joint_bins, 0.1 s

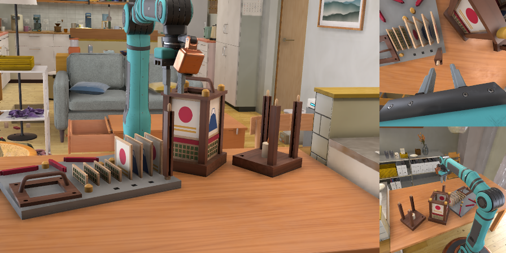R joints 11 -3 94 0 89 -17, 616 -104 296, 0 1 -100, -12 99 1, 36. Camera 1846 -697 519, -86 45 -24, 46 89 3

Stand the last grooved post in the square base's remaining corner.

128 128 130 128 126 128 83
